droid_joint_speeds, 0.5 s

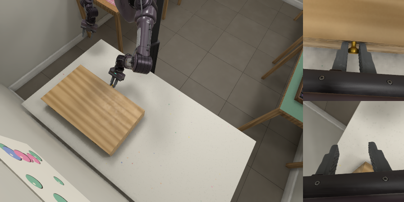R joints 6 55 -46 126 -46 -63 47, 357 -175 176, 41 0 -91, -80 48 -35, 50. L joints 59 56 -135 115 23 -69 -64, 343 273 103, 56 27 -79, 43 -90 0, 17. Torso joints 904. Base. Camera 477 921 1208, -27 -33 -90, -88 48 9

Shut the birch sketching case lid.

[0.00, -0.01, 0.01, 0.00, -0.03, 0.00, 0.02, 0.55, -0.08, 0.02, 0.09, -0.02, 0.02, 0.02, -0.07, 1.00, -0.002, 0.000, 0.000, 0.000]
